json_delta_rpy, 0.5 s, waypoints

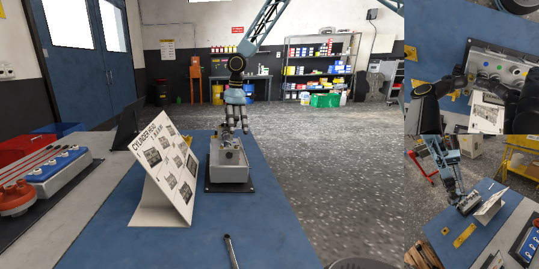R 750 122 178, 10 3 -99, -73 68 -5, 14, tips 0 -20 158, 30 122 159, 0 17 160, -30 125 157. Base. Camera 256 944 465, 60 -73 -33, -78 -62 -3

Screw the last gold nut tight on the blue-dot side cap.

{"arm": {"position": {"x": -0.8, "y": -0.9, "z": -4.7}, "rotation": {"roll": -5.4, "pitch": -0.3, "yaw": 50.2}, "thumb": {"thumb_x": 0.0, "thumb_y": -0.6, "thumb_z": -0.1}, "index": {"index_x": 0.0, "index_y": 3.0, "index_z": -2.9}, "middle": {"middle_x": 0.0, "middle_y": 0.1, "middle_z": -0.2}, "ring": {"ring_x": 0.0, "ring_y": -0.1, "ring_z": 0.1}}}
